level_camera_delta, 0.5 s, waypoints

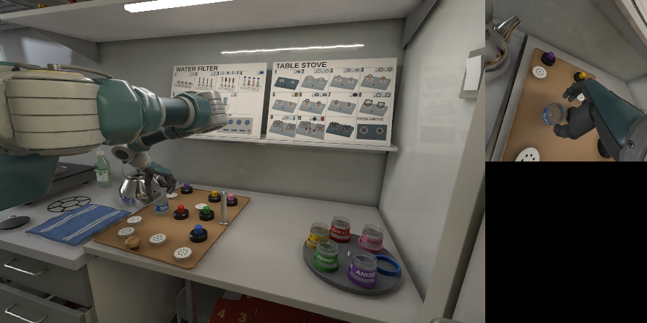R -311 354 830, 0 100 0, 69 0 73, 60, tips 15 9 125, 24 84 126, 6 84 125, -10 40 66, -21 39 59. Base. Camera 1303, 0 27 96, 100 0 0

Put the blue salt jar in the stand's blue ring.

R499518501500500500490t500505500i500495500m500495500r500500499l501500499 B500500500
